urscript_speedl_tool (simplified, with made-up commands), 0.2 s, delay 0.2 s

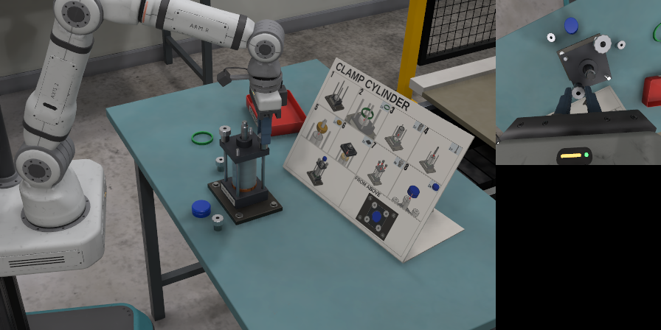R 37 836 1288, 0 100 0, -18 0 98, 25. Camera 1027, 0 58 81, 100 0 0

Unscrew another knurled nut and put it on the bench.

speedl(in_tool([-0.004, -0.002, 0.000, 0.01, 0.01, -2.19]), a=5)
rq_move(219)
